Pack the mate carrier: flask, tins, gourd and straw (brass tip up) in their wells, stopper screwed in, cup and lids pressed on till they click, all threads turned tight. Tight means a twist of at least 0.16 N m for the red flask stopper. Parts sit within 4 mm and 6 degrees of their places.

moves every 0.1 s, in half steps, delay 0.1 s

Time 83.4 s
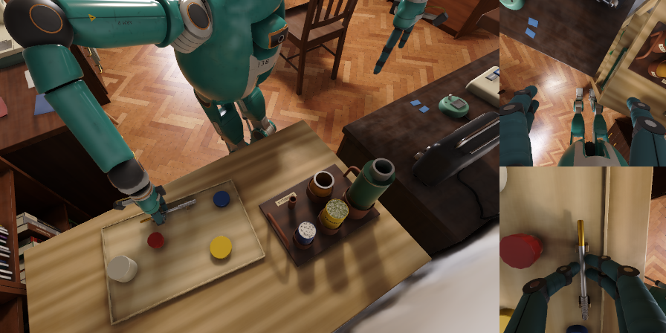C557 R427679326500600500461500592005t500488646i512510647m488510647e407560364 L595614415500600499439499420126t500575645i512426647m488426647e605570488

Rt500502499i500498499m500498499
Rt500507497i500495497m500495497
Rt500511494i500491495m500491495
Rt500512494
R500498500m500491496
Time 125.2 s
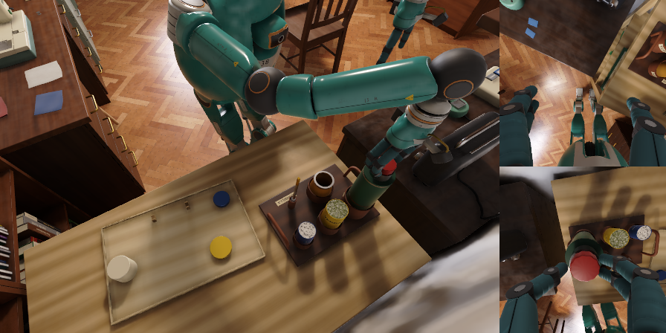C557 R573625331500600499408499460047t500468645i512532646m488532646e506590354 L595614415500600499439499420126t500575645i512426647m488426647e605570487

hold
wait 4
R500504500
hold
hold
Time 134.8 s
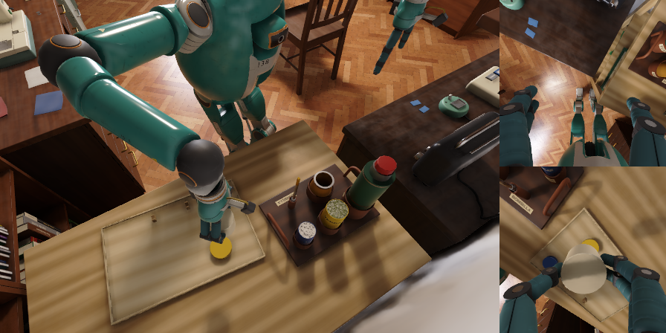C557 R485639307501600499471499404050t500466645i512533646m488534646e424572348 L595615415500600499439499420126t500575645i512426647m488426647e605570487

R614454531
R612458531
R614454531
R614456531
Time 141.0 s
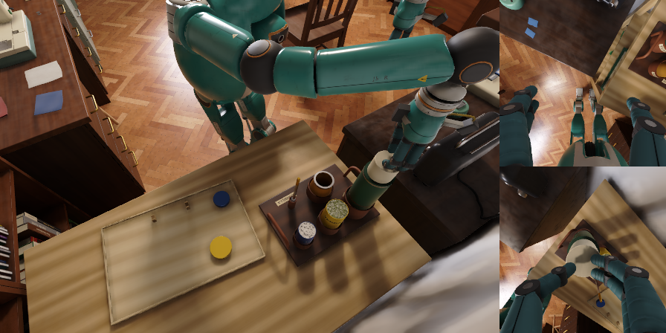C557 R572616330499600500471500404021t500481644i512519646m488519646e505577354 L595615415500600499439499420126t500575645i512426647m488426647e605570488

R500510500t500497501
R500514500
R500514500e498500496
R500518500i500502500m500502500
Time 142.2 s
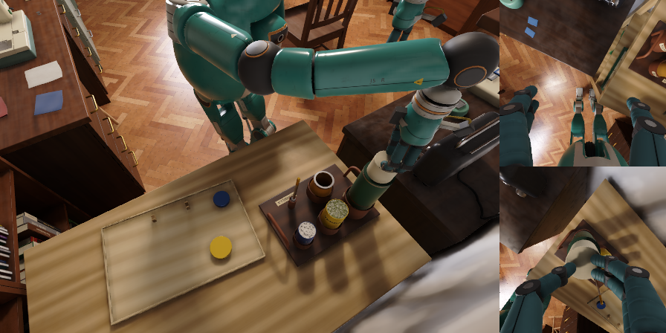C557 R572619330499600500471499404016t500485643i512517644m488518644e504577353 L595615415500600499439499420126t500575645i512426647m488426647e605570487

Rt500501500i500497501m500497501
Rt500496503i500502503m500502503
Rt500493503i500504503m500504503
R504518504t500492503i500505503m500506503
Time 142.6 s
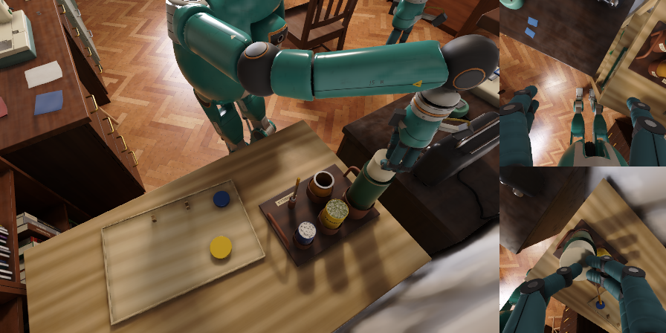C557 R572619330499600499471499404005t500491641i512512643m488512643e504577353 L595615415500600499439499420126t500575645i512426647m488426647e605570487

R504510504t500491503i500506503m500506503
R504504504t500492503m500506503
R504500504t500492503i500506503m500506503
R494496502t500492502i500507502m500507502
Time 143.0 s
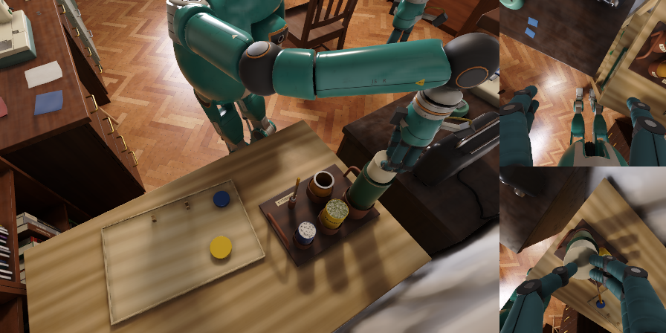C557 R572618330499600500471499404020t500482644i512518645m488518646e504577354 L595615415500600499439499420126t500575645i512426647m488426647e605570488

R482494497t500496501i500503501m500503501
R459492487t500490500i500509500m500509500
R433494481500502500500t500483500i500516500m500516500
R412506473t500477500i500523500m500523500
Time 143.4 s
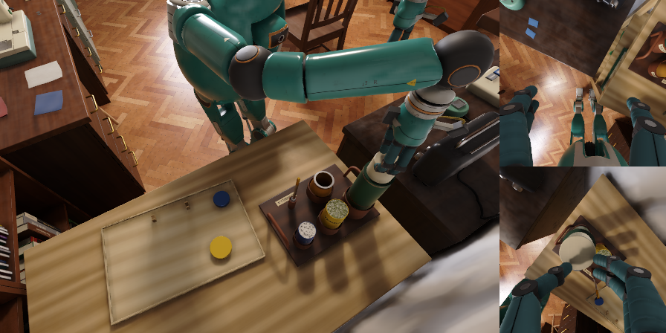C557 R563616328499600500471499404042t500470645i512528647m488528647e495577348 L595614415500600499439499420126t500575645i512426647m488426647e605570488

R400522470500502500500
R394538470500504500500i500510500e385516461
R392550469t500497500e384514471
R394556468502502500500e389514483
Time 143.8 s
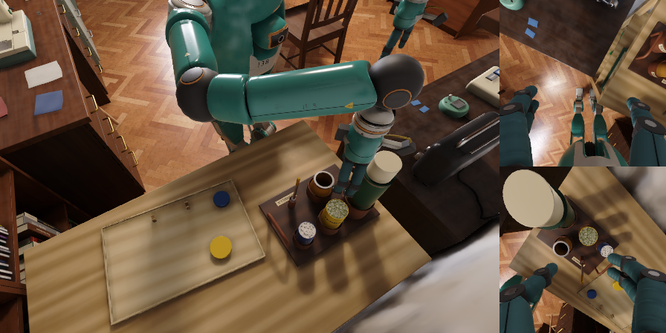C557 R540624322499600499469499405075t500453645i512545647m488545647e470581339 L595615415500600499439499420126t500575645i512426647m488426647e605570487

R396556468500502498500
R398560470500504500500
R400566472
R404568470500502500500
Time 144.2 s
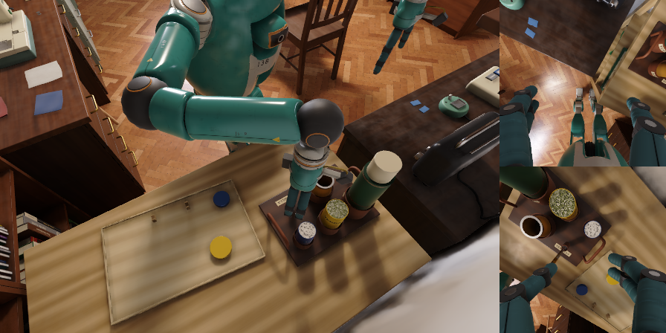C557 R520635316500600499467499406075t500453645i512545647m488546647e452583339 L595615415500600499439499420126t500575645i512426647m488426647e605570488

R406572471
R406574473500502500500
R408574473500504500500
R408576473
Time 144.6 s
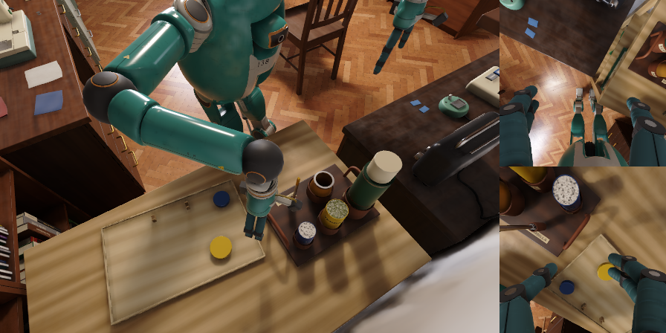C557 R496653309500600499465499406075t500453645i512545647m488546647e431581343 L595614415500600499439499420126t500575645i512426647m488426647e605570488

R408576473500502498500
R414570473
R423562478500502500500
R441546483
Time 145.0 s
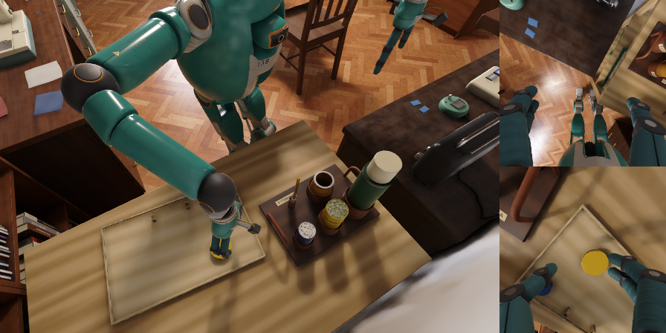C557 R479667304501600499464499407075t500453645i512545647m488546647e424580346 L595614415500600499439499420126t500575645i512426647m488426647e605570488

R461530489498502500500
R481516492
hold
R500502500
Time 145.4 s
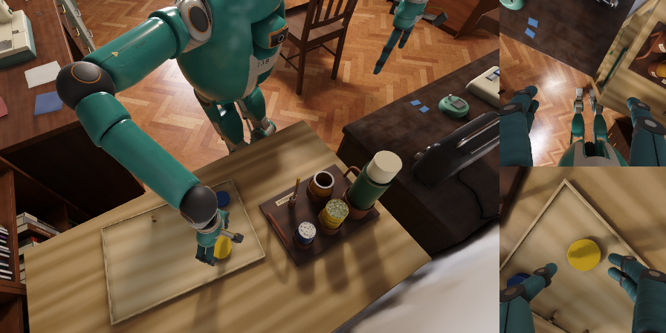C557 R472672302501600498463499407075t500453645i512545647m488546647e422580347 L595615415500600499439499420126t500575645i512426647m488426647e605570488

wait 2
R502506500t500501500i500499500m500499500
R504512498t500507500i500495500m500495500
R504522496t500501500i500499500m500499500
R504530494t500508500i500494500m500493500
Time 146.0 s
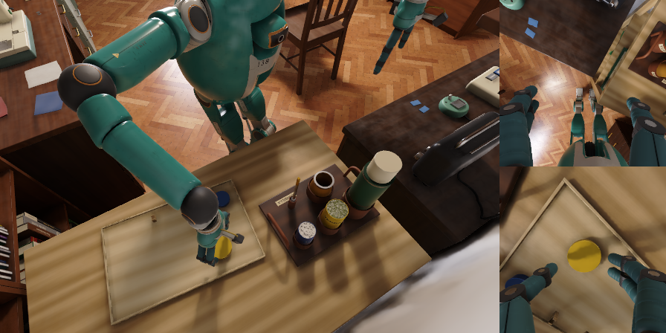C557 R472674302501600498463499407070t500457645i512543647m488543647e423582346 L595615415500600499439499420126t500575645i512426647m488426647e605570488

R502534496t500498500i500501500m500501500e515516491
R502532498t500501500i500499500m500499500
R502520498m500499500
R498514500i500499500m500499500
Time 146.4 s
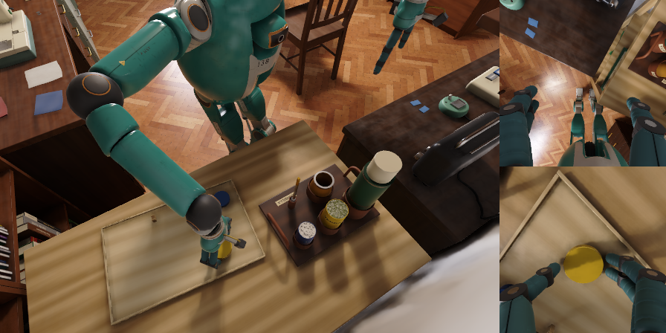C557 R473681301501600498463499407067t500458645i512542647m488542647e425585345 L595614415500600499439499420126t500575645i512426647m488426647e605570488

hold
R500504502
R500504502502500500500t500504500i500496500m500496500
Rt500505500i500495500m500495500
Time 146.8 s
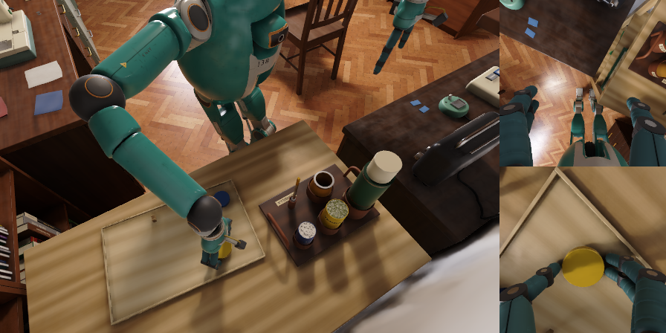C557 R473682301500600498463499407066t500459645i512541647m488541646e425585345 L595615415500600499439499420126t500575645i512426647m488426647e605570488

Rt500505500
Rt500505500i500495500m500495500
Rt500505500i500495500m500495500
Rt500505500i500495500m500495500
Rt500500499i500495500m500500501
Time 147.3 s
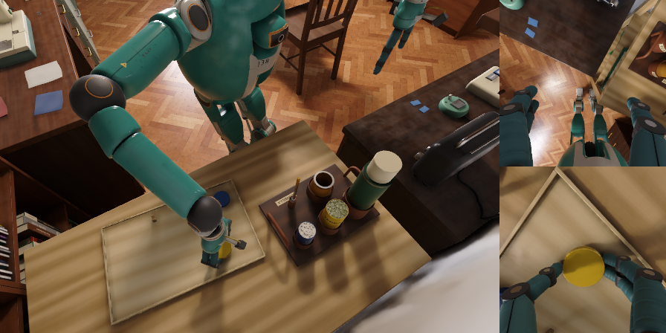C557 R473682301500600499463499407058t500463646i512537647m488538646e425585345 L595615415500600499439499420126t500575645i512426647m488426647e605570488

Rt500507499i500495499m500495500
Rt500515497i500490498m500489498
Rt500522495i500485497m500484497
R500502502t500520495
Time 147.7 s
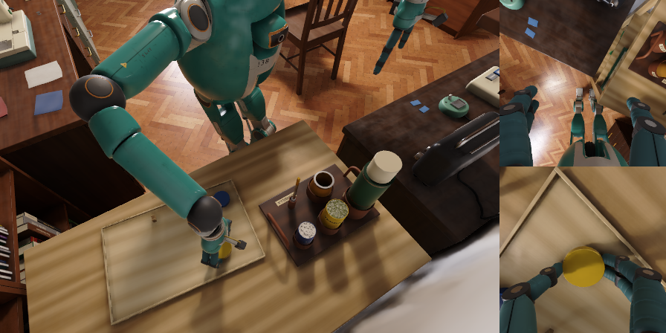C557 R473682301500600498463499407055t500464645i512535646m488537646e425585345 L595615415500600499439499420126t500575645i512426647m488426647e605570488

R500492502t500521495i500484497m500483497
R500480502
R500468500
R500466500
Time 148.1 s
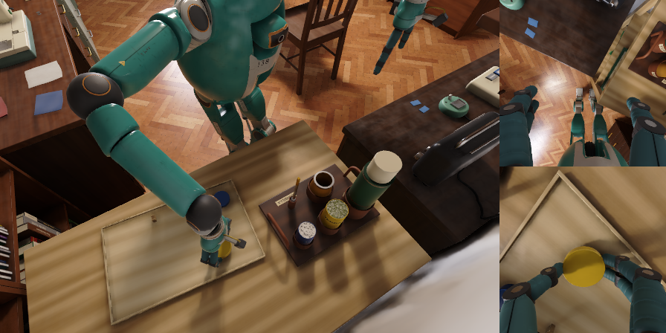C557 R473678301501600499463499407054t500465645i512535646m488536646e424583346 L595615415500600499439499420126t500575645i512426647m488426647e605570488

R500480500
R500494500
hold
hold
R510494501
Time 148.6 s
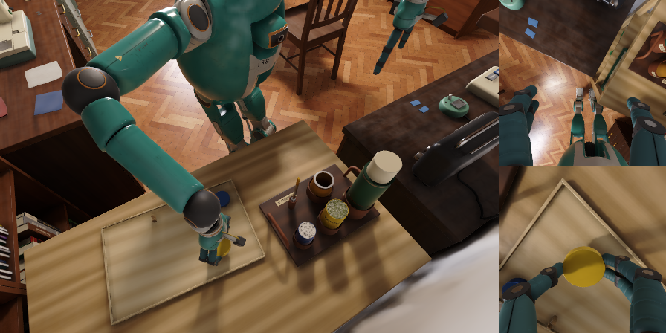C557 R473675301501600499463499407054t500465645i512535646m488536646e423582346 L595615415500600499439499420126t500575645i512426647m488426647e605570488

R524486504
R545474510
R563462513
R579452516
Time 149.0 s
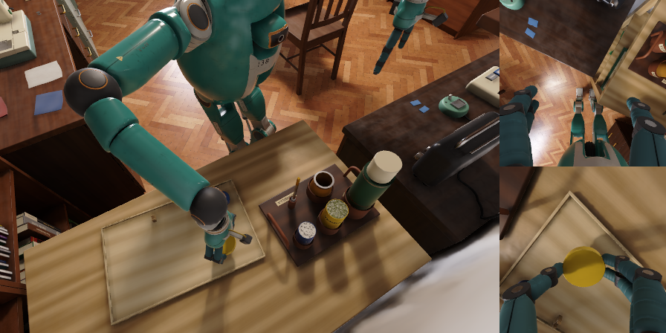C557 R478672302501600499463499407054t500465645i512535646m488536646e425582345 L595615415500600499439499420126t500575645i512426647m488426647e605570488

R589446519
R595446519
R597448518
R597452518
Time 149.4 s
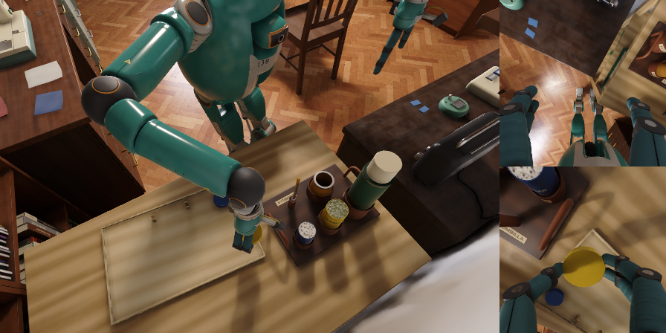C557 R497661306501600499463499407054t500465645i512535646m488536646e434585342 L595615415500600499439499420126t500575645i512426647m488426647e605570488

R599456520
R601462522
R603470522
R605478520
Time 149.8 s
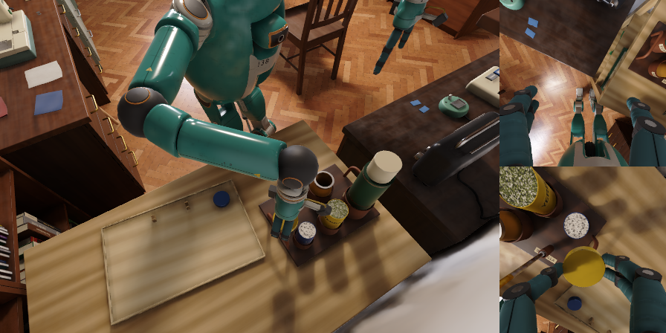C557 R519651310501600499463499407054t500465645i512535646m488536646e450589339 L595615415500600499439499420126t500575645i512426647m488426647e605570488

R605484520e600504504
R597488520
R583488517
R557492511
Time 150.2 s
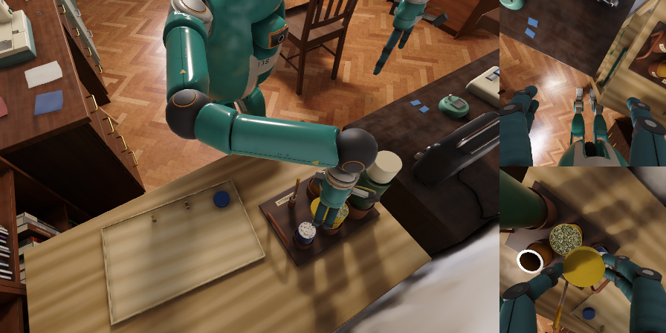C557 R542647314500600499463499407054t500465645i512535646m488536646e471590339 L595615415500600499439499420126t500575645i512426647m488426647e605570487

R534498507
R514500503
hold
hold
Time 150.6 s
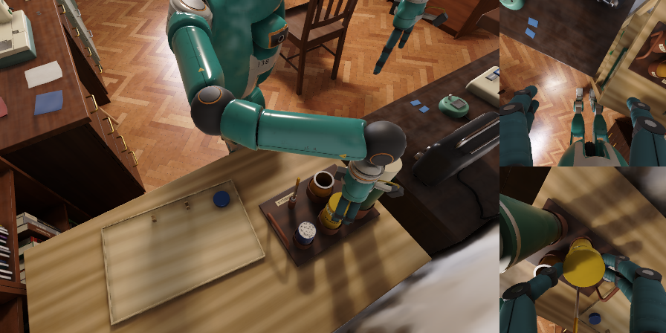C557 R551646316501600499463499407054t500465645i512535646m488536646e480591341 L595615415500600499439499420126t500575645i512426647m488426647e605570487

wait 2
R500506500
R500514502
R500524504
R500528504
